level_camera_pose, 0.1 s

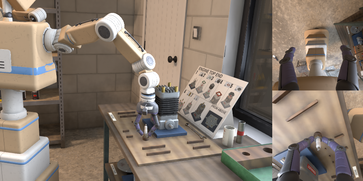R 63 484 1067, 0 100 0, -98 0 22, 18, tips 0 -16 146, 0 18 147. L -534 316 1562, 0 100 0, 98 0 -18, 126, tips 0 75 146, 0 -74 147. Base. Camera 529, 1 27 96, 100 -4 0
R516621517500600500402500522018t500500500i500500500 L367579640500600500598500482126t500500500i500500500 B500500500

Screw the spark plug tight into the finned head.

R516621517500600500402500522001t500514494i500483493
